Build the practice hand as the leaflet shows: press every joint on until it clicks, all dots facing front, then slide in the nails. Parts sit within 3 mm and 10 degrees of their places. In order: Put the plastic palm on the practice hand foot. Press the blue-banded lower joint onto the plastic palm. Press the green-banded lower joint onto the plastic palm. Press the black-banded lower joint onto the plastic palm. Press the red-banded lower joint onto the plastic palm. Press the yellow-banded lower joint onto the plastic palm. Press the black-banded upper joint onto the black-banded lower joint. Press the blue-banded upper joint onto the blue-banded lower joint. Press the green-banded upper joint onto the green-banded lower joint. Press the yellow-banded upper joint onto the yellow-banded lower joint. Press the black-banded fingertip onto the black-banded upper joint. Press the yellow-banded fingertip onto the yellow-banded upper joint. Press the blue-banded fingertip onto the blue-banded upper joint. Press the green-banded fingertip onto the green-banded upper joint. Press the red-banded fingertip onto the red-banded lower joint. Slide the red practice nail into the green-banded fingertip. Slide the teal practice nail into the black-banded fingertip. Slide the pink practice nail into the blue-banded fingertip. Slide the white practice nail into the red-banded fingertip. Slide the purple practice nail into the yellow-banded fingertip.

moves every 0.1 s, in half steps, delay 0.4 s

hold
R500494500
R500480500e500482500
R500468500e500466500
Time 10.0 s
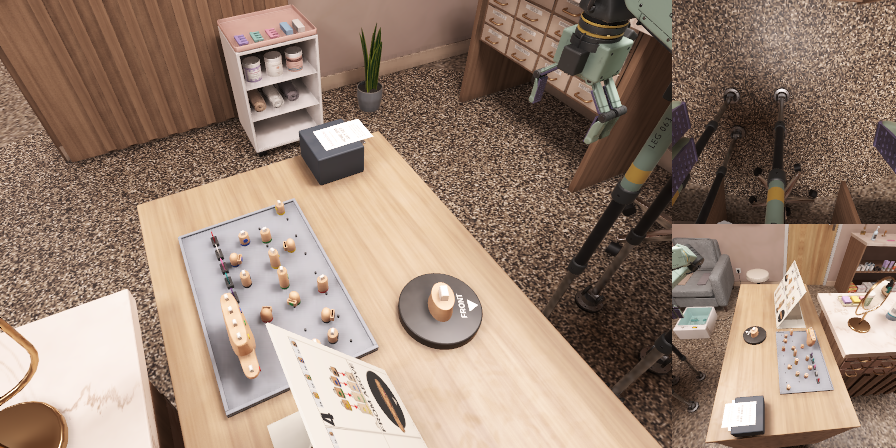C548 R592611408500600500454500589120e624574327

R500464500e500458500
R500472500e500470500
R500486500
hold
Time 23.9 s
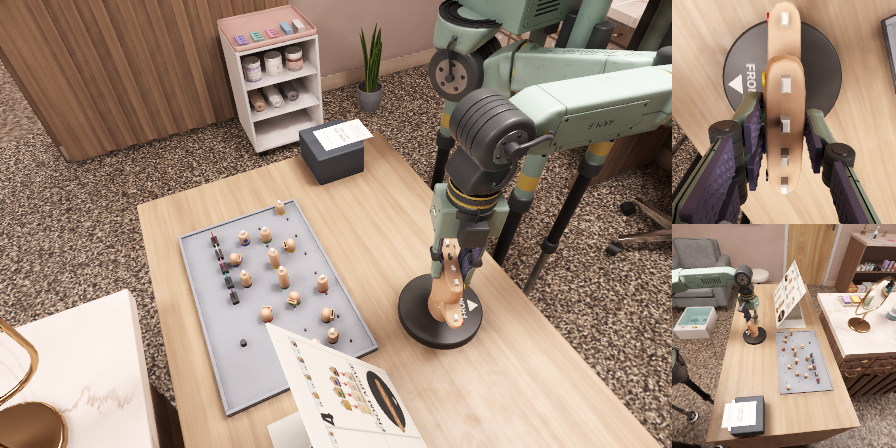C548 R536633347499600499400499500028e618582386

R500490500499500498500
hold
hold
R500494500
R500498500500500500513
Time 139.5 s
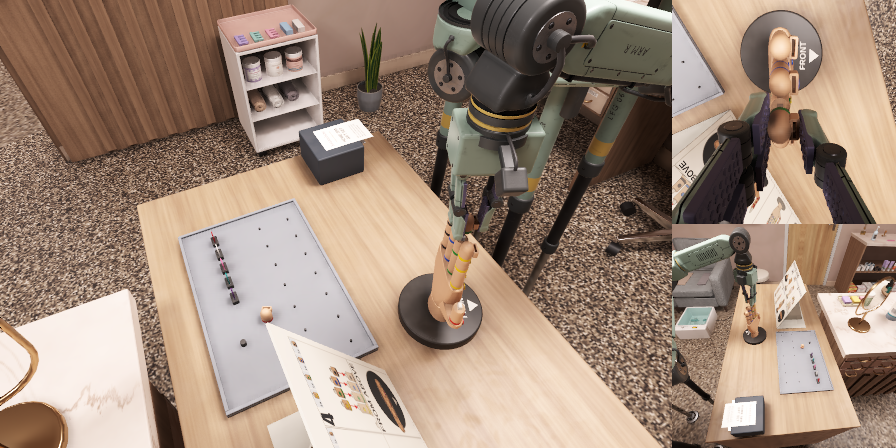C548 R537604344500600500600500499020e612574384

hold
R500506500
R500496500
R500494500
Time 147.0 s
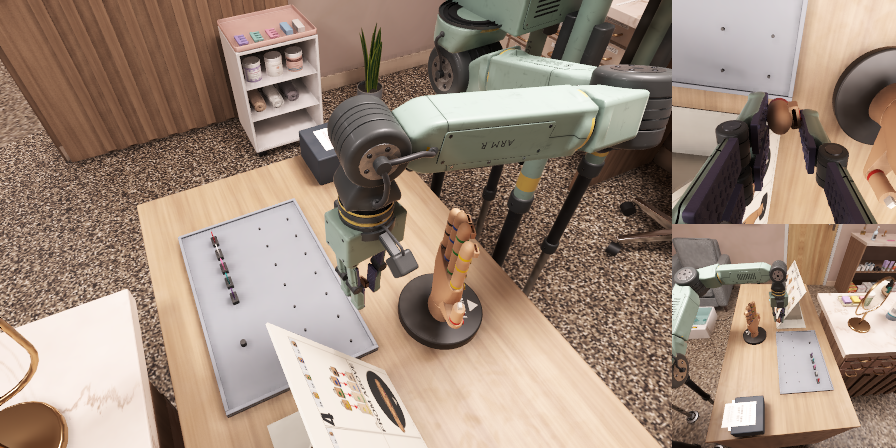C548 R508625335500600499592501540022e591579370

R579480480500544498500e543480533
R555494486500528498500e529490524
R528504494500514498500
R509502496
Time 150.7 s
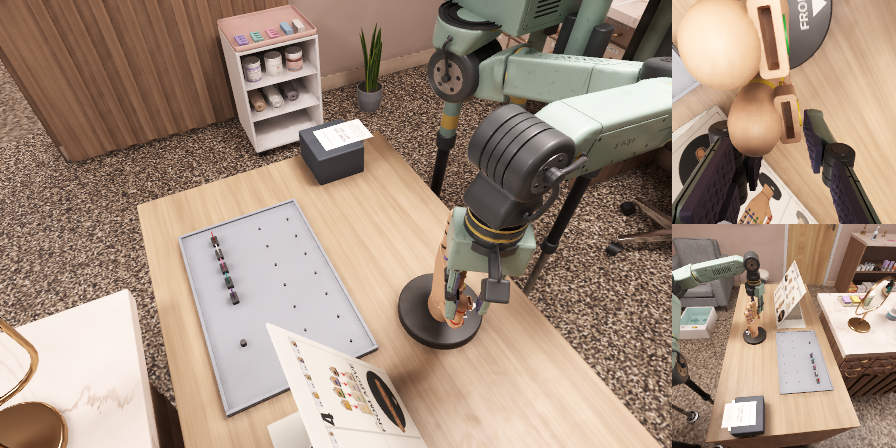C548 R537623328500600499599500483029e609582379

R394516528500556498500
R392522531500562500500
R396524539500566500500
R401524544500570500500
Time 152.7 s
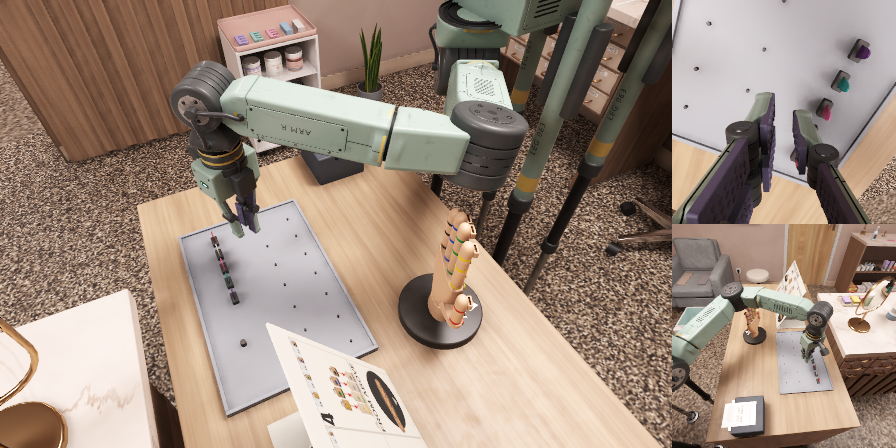C548 R449637379501600499426500433013e537589364

R477516511500512502500
hold
R500500500
hold
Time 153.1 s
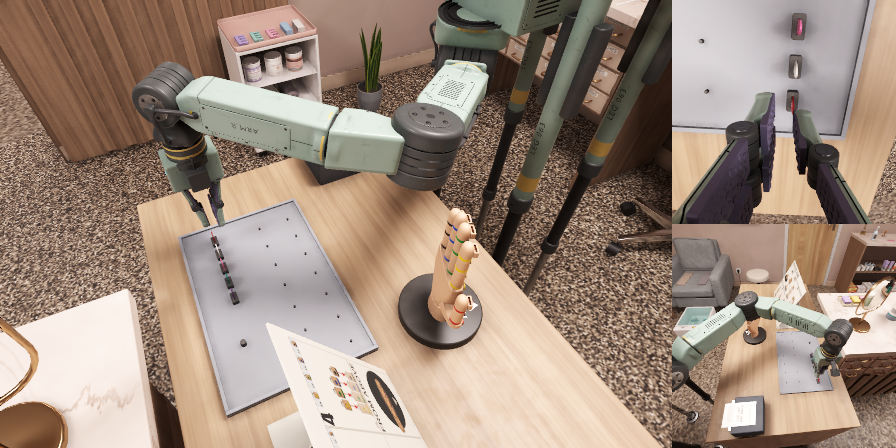C548 R435642387500600500410500456013e524592367

R500500500500500500500
hold
R500510500
R500528498
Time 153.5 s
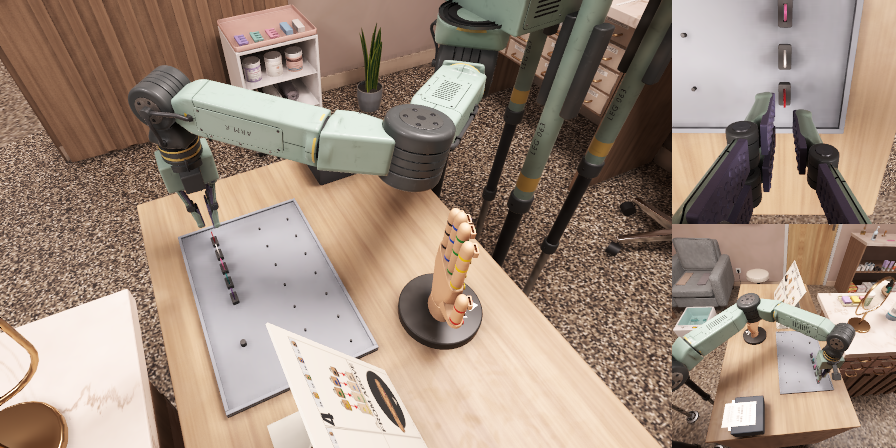C548 R433643388500600500409500459013e521593368

R499542498
R500544498
R500532500498500500500
R500520500
R500510502
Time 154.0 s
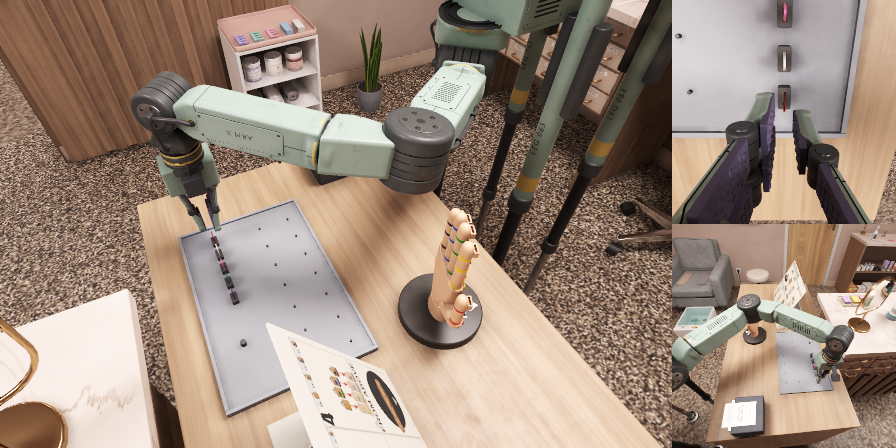C548 R433648388500600500409500459013e521595368

hold
hold
R500500498500500500487
hold
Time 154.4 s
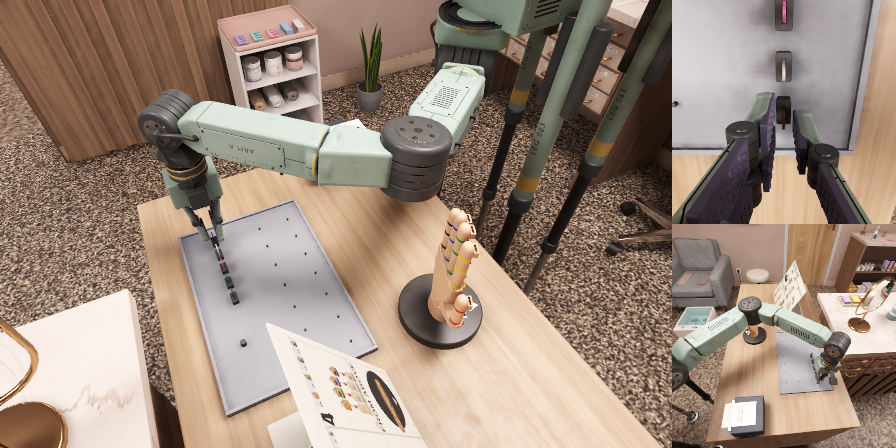C548 R433653388500600499409500459013e521597368

R500500500
hold
hold
hold
hold
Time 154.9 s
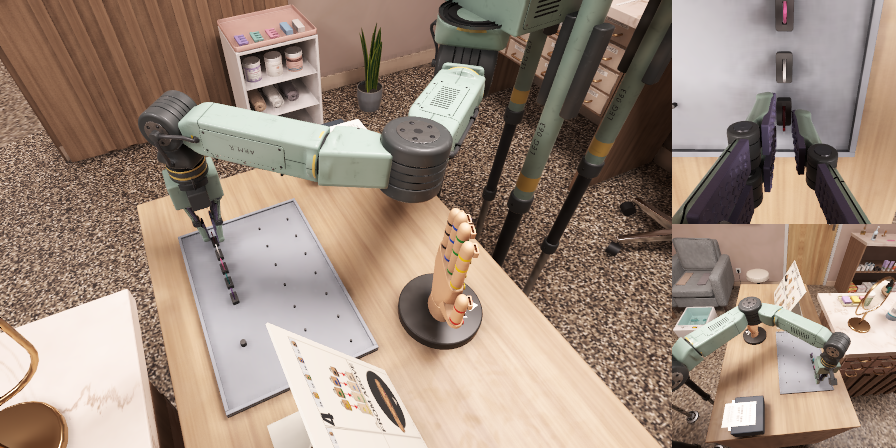C548 R433653388500600499409500459005e521597368

hold
hold
hold
R500482500
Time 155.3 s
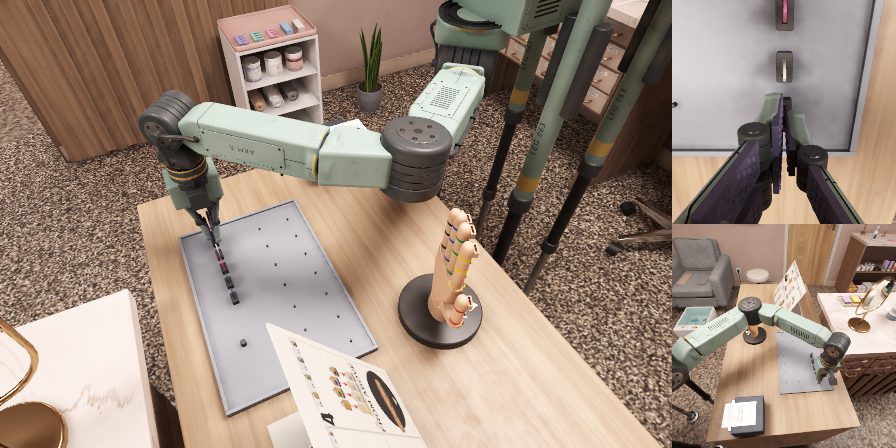C548 R433653388500600499409500459001e521597368

R502460499
R512430495
R528412488500502500500
R550408479500506498500
R569422471500508498500
R583434464502508499500e580462482
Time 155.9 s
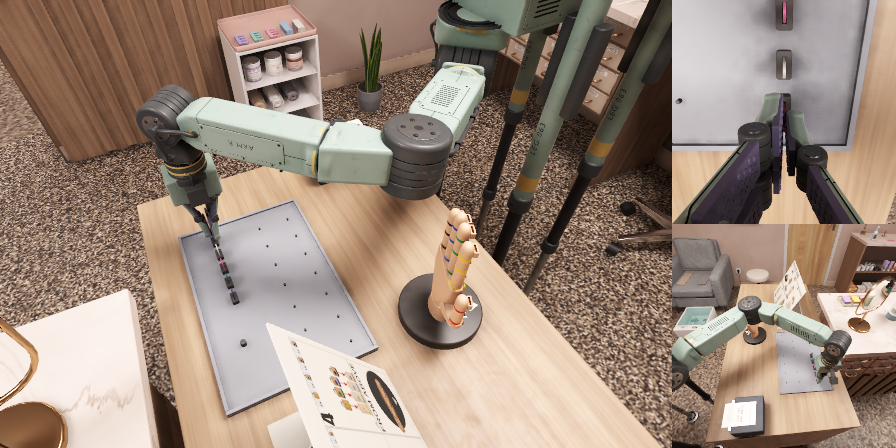C548 R434648388500600499409500459001e522594368

R592446460502508499500e594456486
R596454459500510498500e597464488
R598458460500512498500
R599460458500514498500
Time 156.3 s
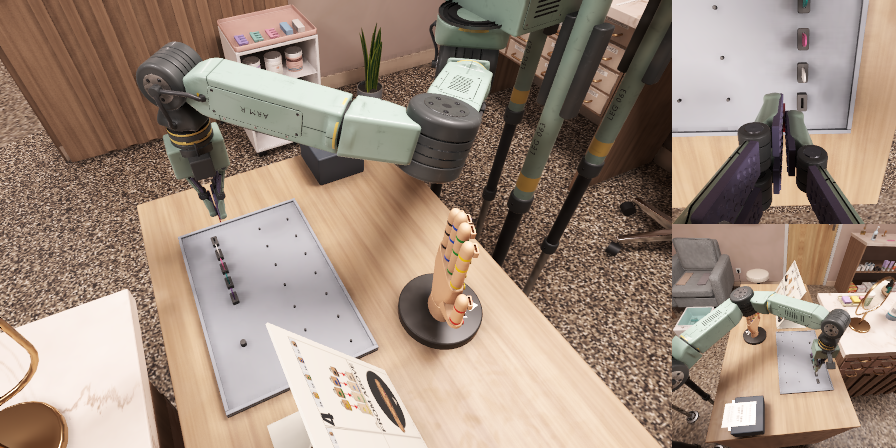C548 R445630383500600499407499463001e534585365

R599460456500512498500
R599460458500512498500
R599460458500512498500e597472517
R599460458500514498500e595468525
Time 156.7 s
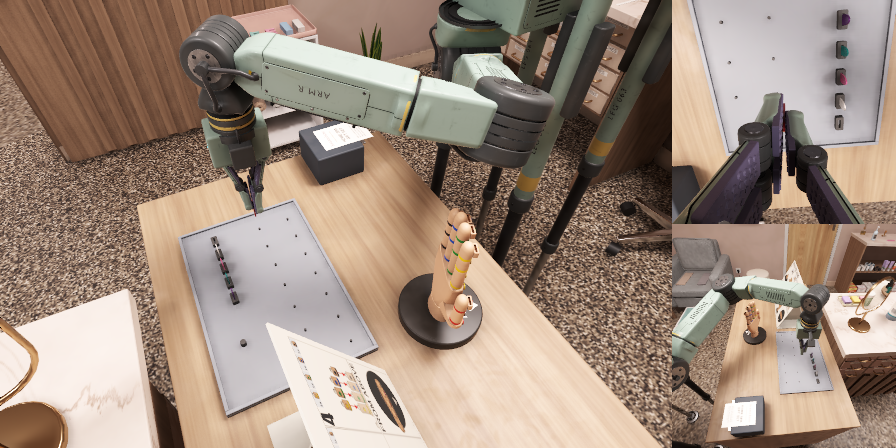C548 R464620375500600499405500470001e554580363

R599458458500514498500e587484523
R599460458500514498500e581496522
R599460458500512498500e582478534
R598458460500512500500e577478537
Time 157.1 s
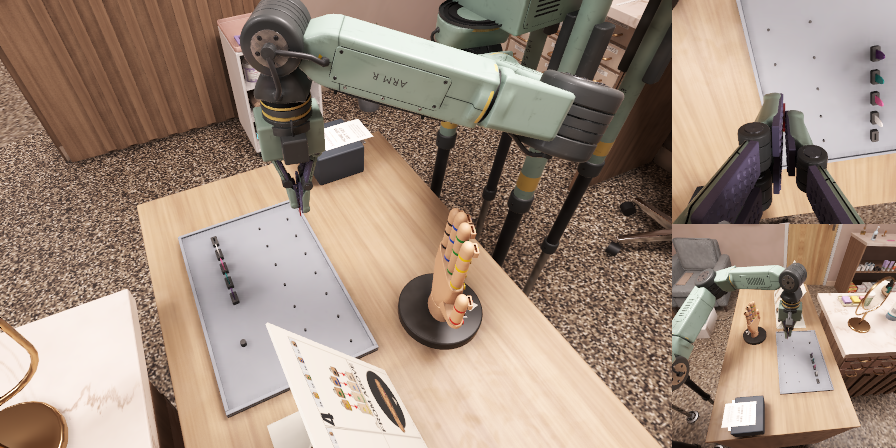C548 R482613367500600499402500478001e569577365

R598458460500512500500e570486535
R597460457500512498500e563488536
R597460457500512498500e555488536
R596460459500510498500e550484539
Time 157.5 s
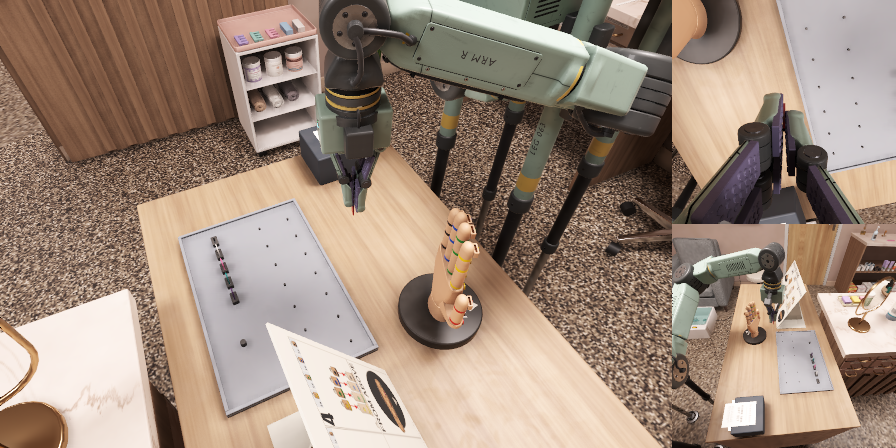C548 R505603358500600499401500488001e591573373

R592462460500508498500
R573476468498506500500
R553492478498506500500
R528502488
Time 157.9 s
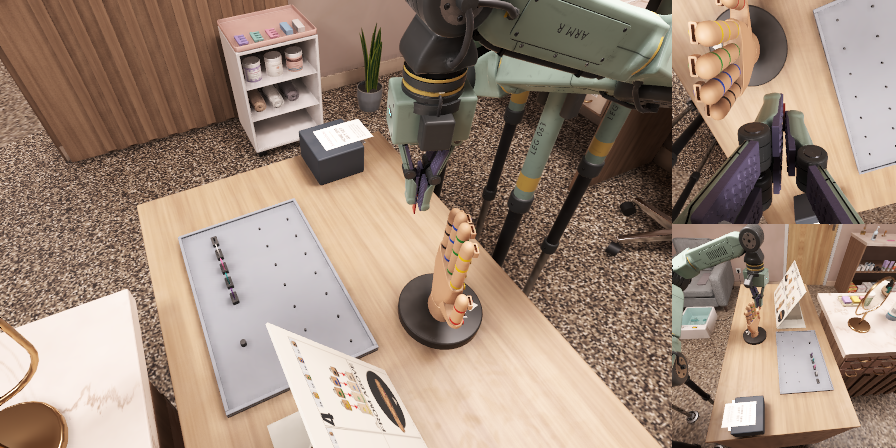C548 R525595350500600500400500497001e604571380

hold
hold
hold
R496516501e504492507
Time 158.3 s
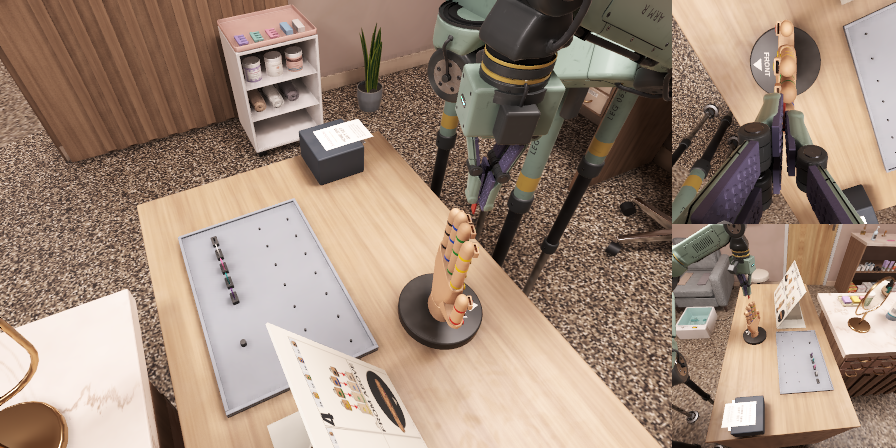C548 R539591344500600500400500502001e609572384

R493532502502498499500e508496508
R495536503e510498509
R500528500e510500509
R500522500e510502509
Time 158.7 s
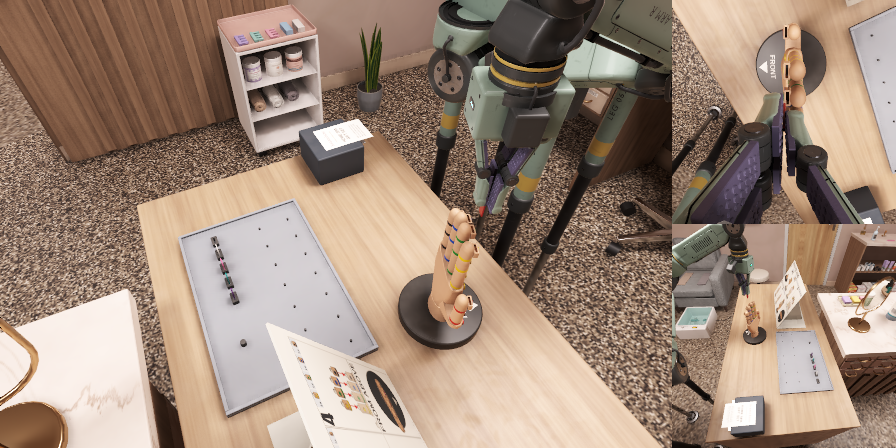C548 R540591344500600499400500502001e610571384

R500518500
R500516500
R500512500
R500508500
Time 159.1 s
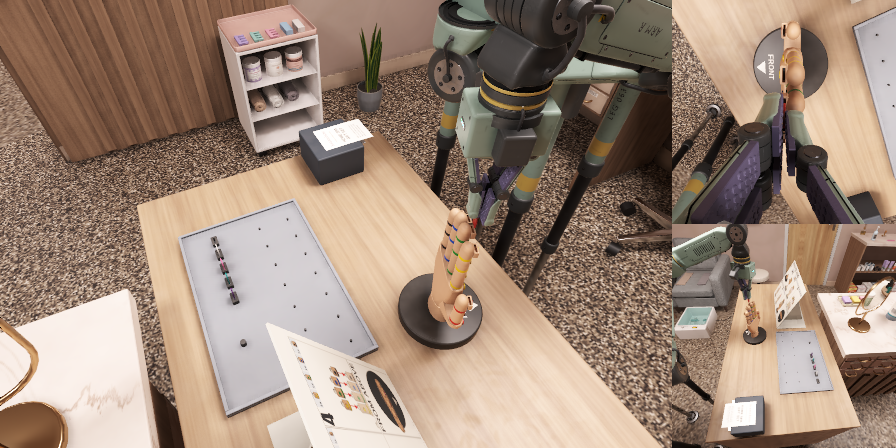C548 R539597344501600500400501501001e611571386

hold
hold
R500500500500500500510
R500500500500500500507
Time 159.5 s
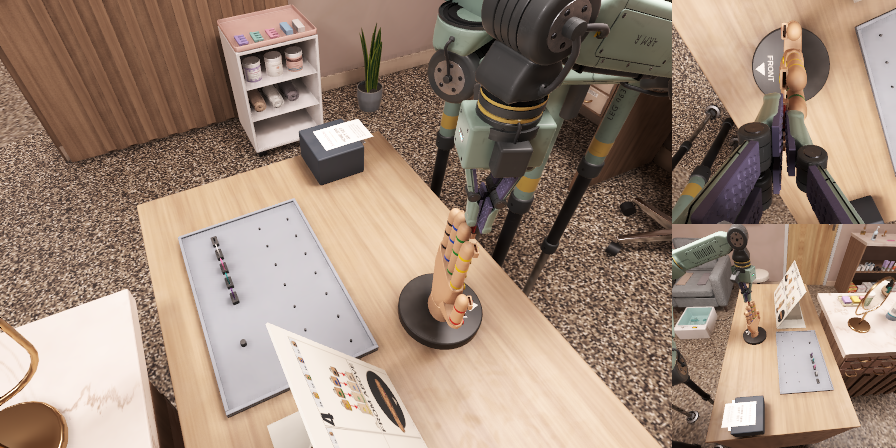C548 R539600344501600501400501501001e612572385

hold
hold
hold
R500494500
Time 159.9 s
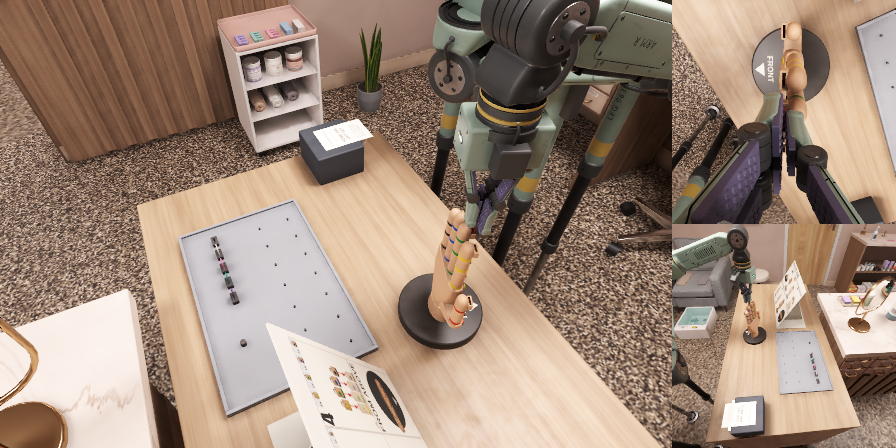C548 R539601344501600500400501501005e612572385

R500490500
R500482500
R498476501e494502492
R485470503e481498485
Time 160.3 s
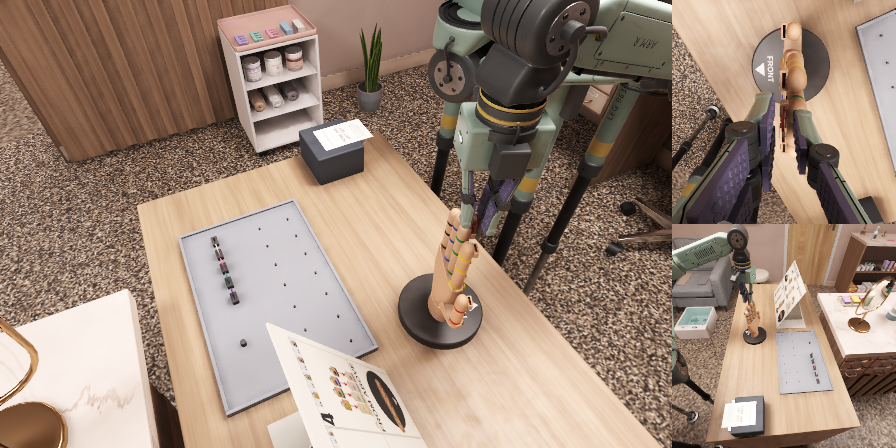C548 R539601344501600500400501501013e612572385

R468474507500498500500e470498478
R439496514500494500500e461498474
R417524519500490500500
R405544520500490500500
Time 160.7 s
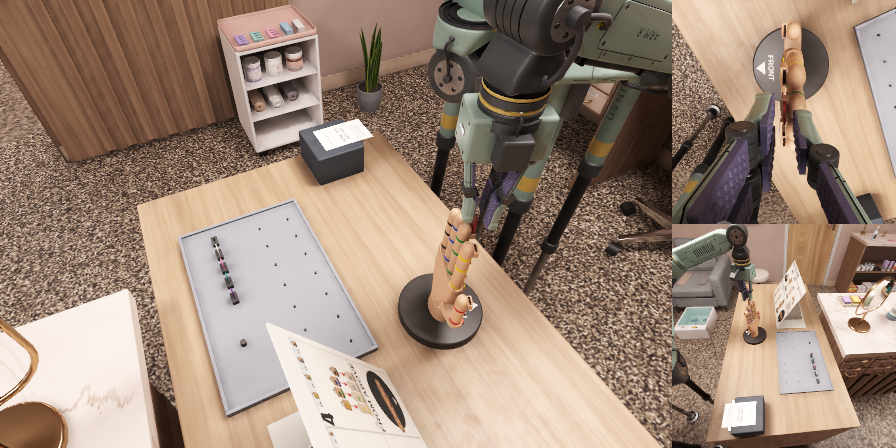C548 R539597344501600500400501501013e611571385

R405550520500488500500
R404550522500488502500
R404552522500486502500
R406550523500486502500
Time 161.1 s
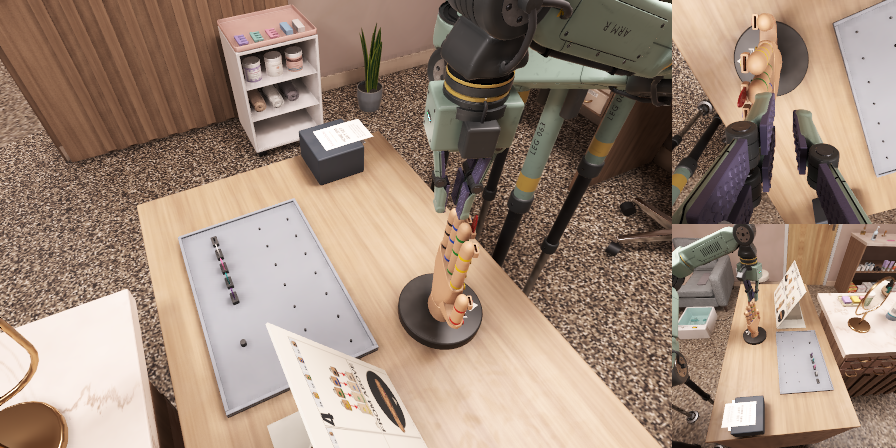C548 R525597347501600500400501496013e600571378

R404552522500486502500
R404552522500486502500
R402552522500486502500
R402552522500486500500
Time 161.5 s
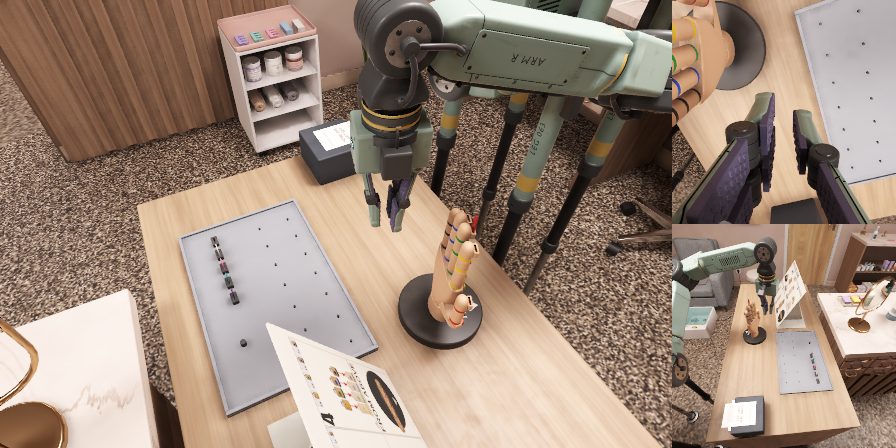C548 R506608351501600500401501487013e588571372

R405550520500486500500
R407550521500488502500
R407550521500488502500
R404552522500488502500
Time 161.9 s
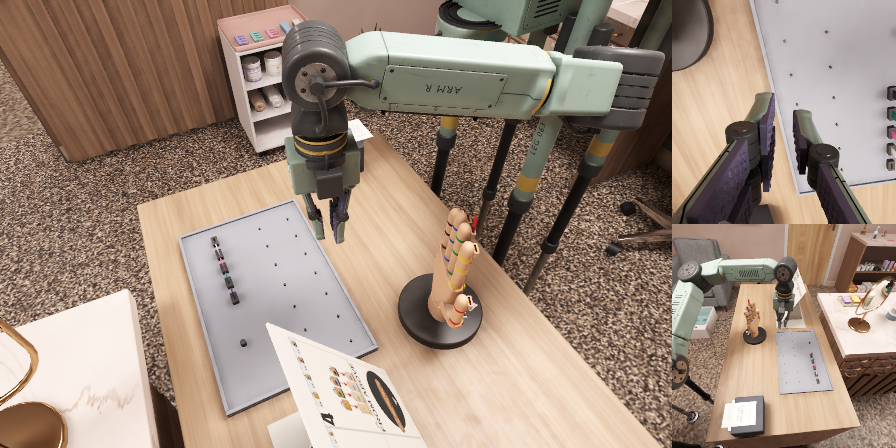C548 R486618356501600500403501477013e571573367

R404552522500488502500
R405550520500488502500
R409550519498490501500
R431544514498492501500
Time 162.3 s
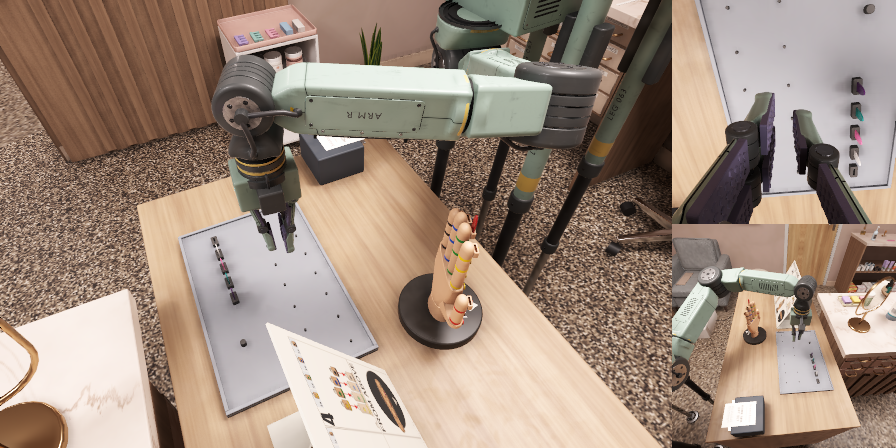C548 R466629360501600501405502468013e553577364

R454538510
R479522503
hold
hold
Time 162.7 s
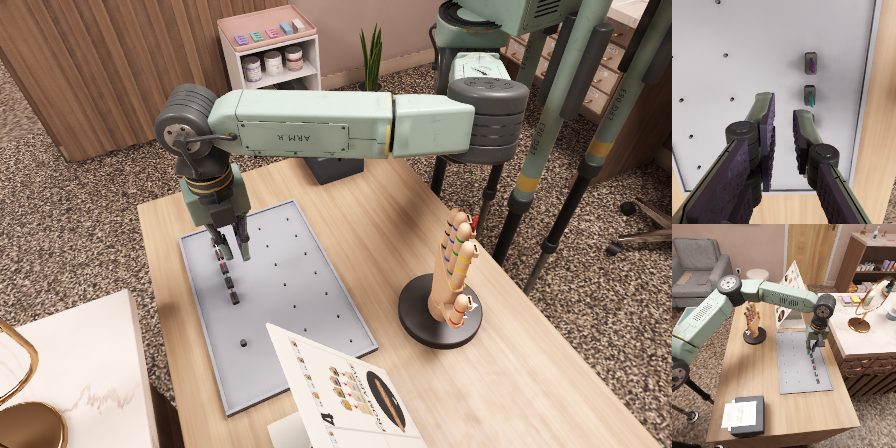C548 R447639364501600500408501461013e536582366

hold
hold
R500520498500498502500
R500538498
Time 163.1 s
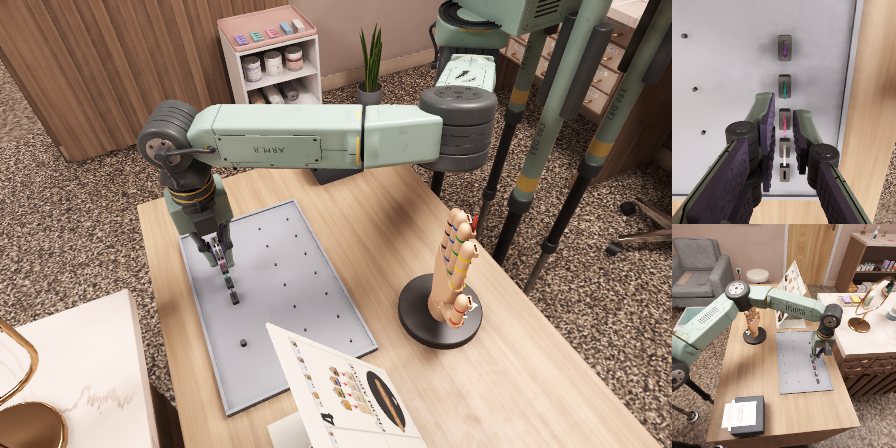C548 R443643365501600500408501460013e533583366

R500546498
R500536500
R500526500
R500516500
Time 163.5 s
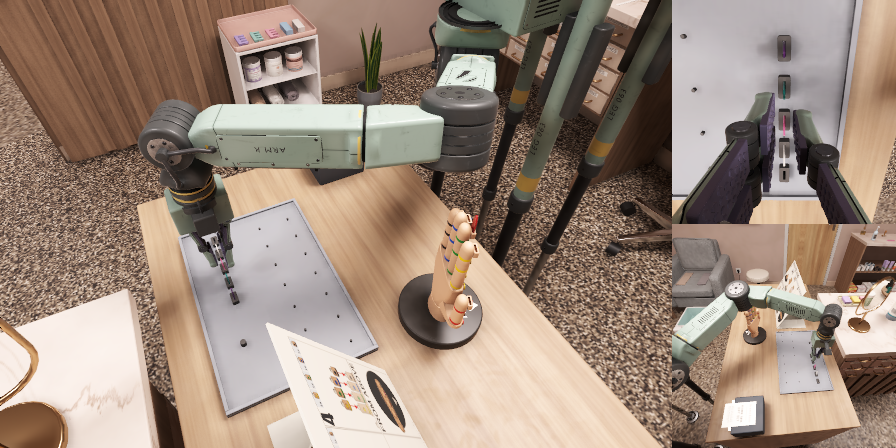C548 R443646365500600500409500459013e534585365

hold
hold
R500500500502500500487
hold
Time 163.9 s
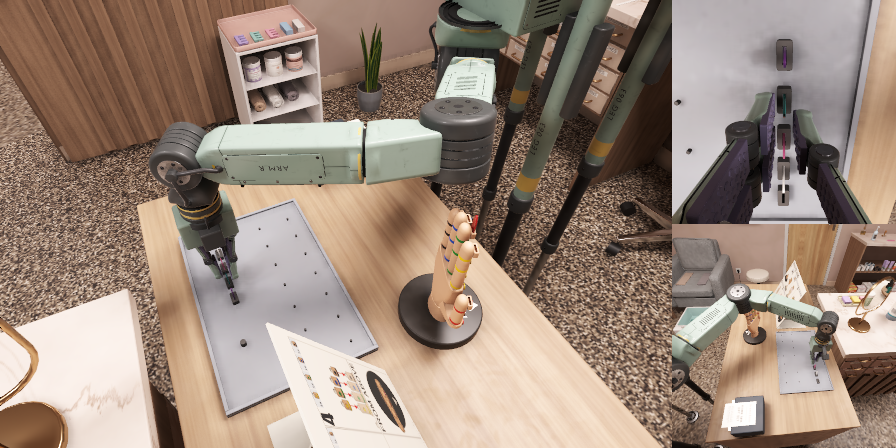C548 R443652365500600500409500459013e534588365

hold
hold
hold
hold
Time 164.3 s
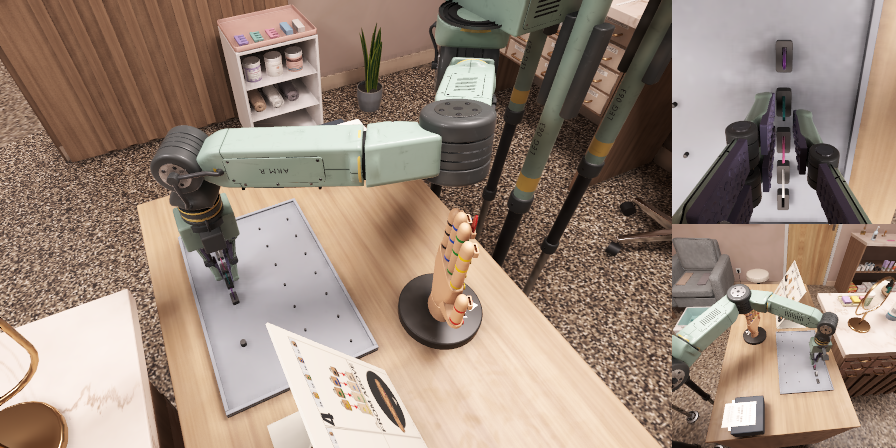C548 R443653365500600500409500459010e534588364

R502482500
R504460499
R525434498498502500500
R550422496500504500500e549450502
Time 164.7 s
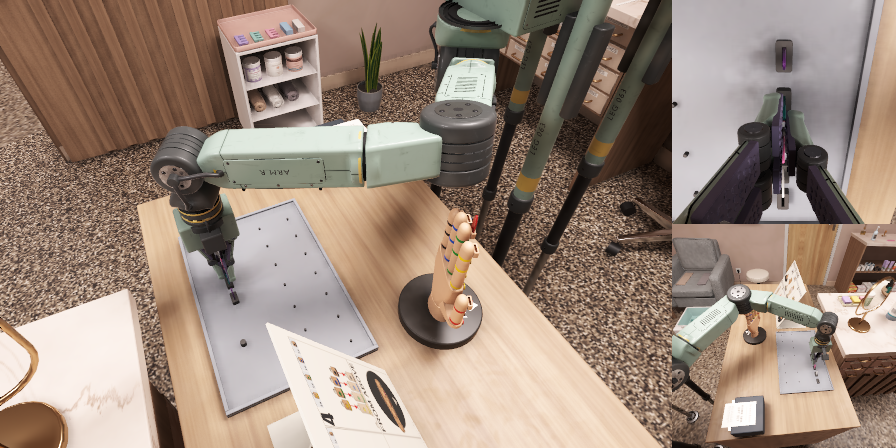C548 R443653365500600501409500459001e534588364

R578426494500508500500e577452498
R595438492500510500500
R603448492500512498500
R605448492502514499500
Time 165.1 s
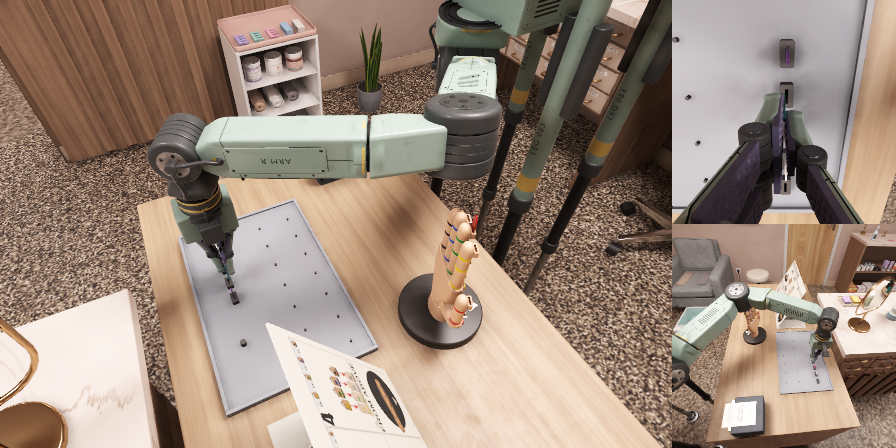C548 R446644365500600500408500460001e539582365

R605448492502514499500
R607448491500514498500
R605450492500516498500
R605450492500516498500
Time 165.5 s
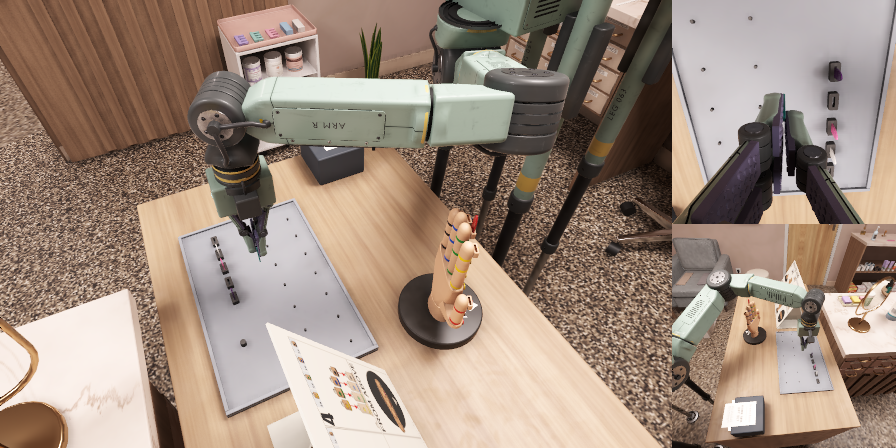C548 R466631363499600499406499467001e559575365

R605450492502516499500
R607448491502516499500
R607450491500516498500
R605450490500514498500
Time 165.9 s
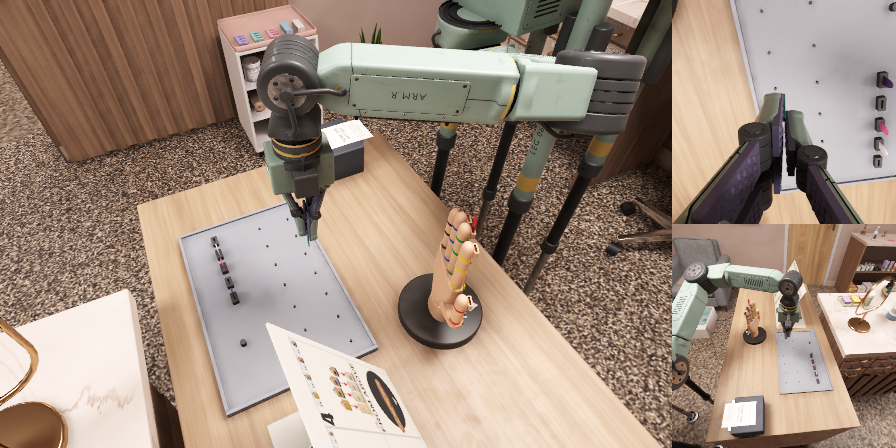C548 R487620362499600499403498477001e580572369

R607448491500514498500
R607448491500514498500e570502542
R603450492500512498500e566490551
R598454493500512498500e560488551
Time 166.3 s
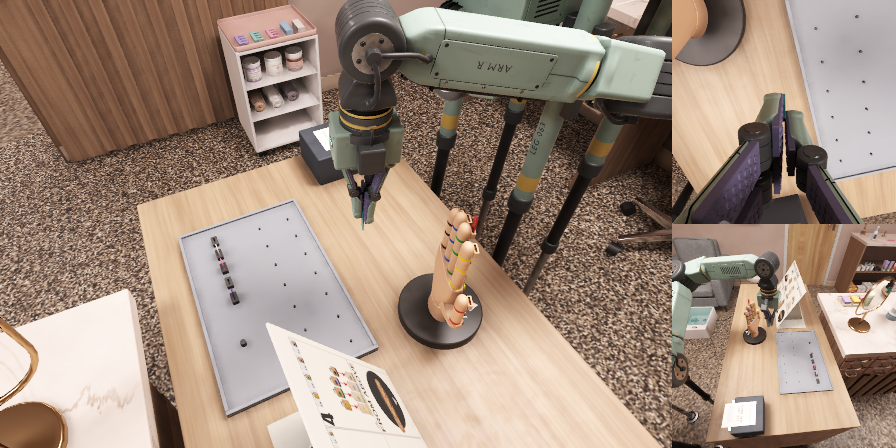C548 R509610360499600499401498488001e598573376

R582468493500510498500e548496540
R557486495e535496533
R530498497502502499500e518492521
hold
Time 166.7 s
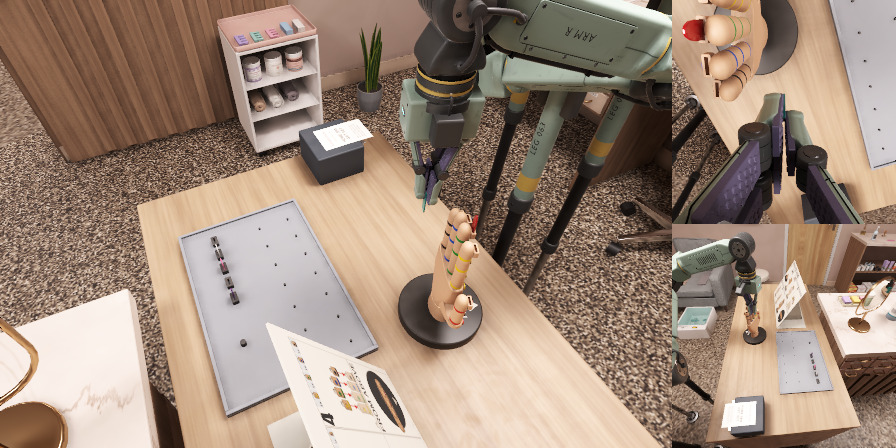C548 R530599359499600500400499497001e612572386

hold
hold
R494506501498500500500
R491514502
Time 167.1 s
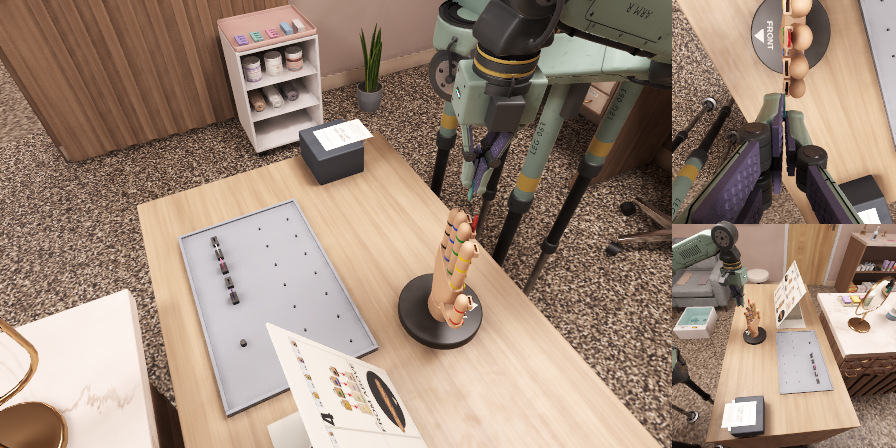C548 R540596358499600500400499501001e617571390

R491520502
R498522500500502500500
R500524500
R500524500
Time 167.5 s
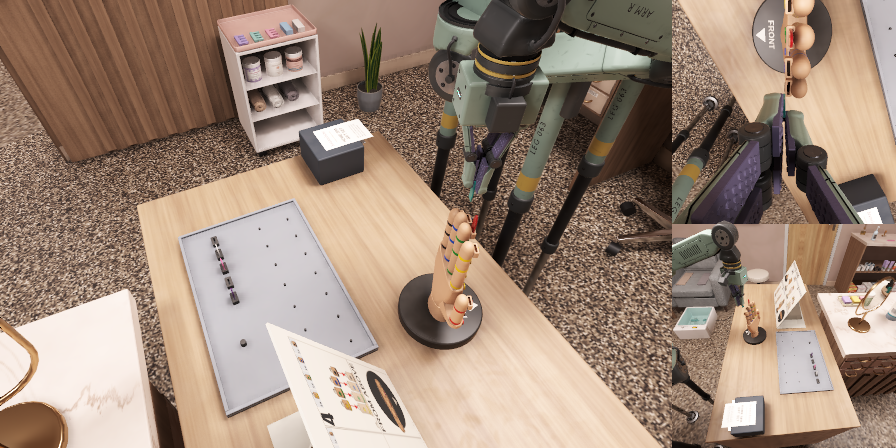C548 R540597358500600500400500501001e617571390

R500522500
R500518500
R500514500
R500512500
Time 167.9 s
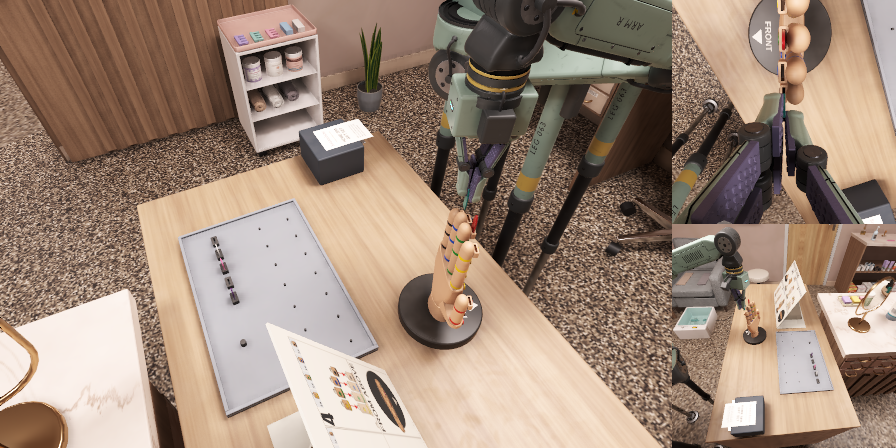C548 R539602358500600500400500502001e617574389

R500508500
hold
hold
hold
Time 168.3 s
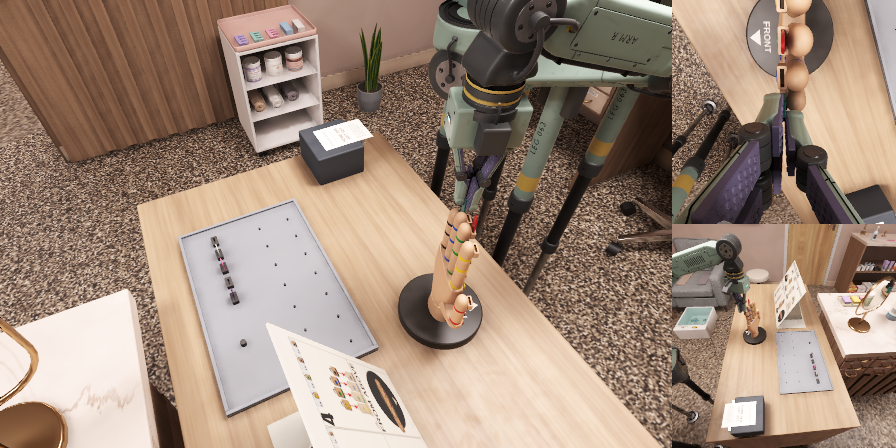C548 R539605358500600500400500502001e618576389

R500500500500500500510
R500500500500500500507
hold
hold
R500498500
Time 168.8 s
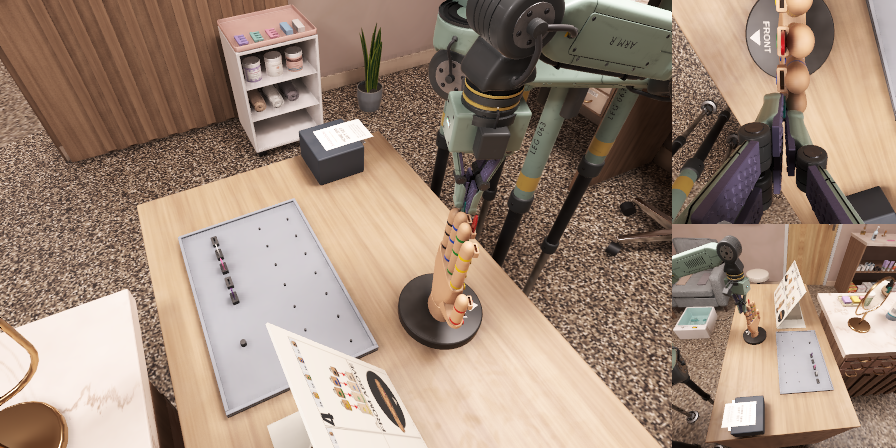C548 R539606358500600500400500502002e618576389

R500492500
R500486500
R500480500
R491474502
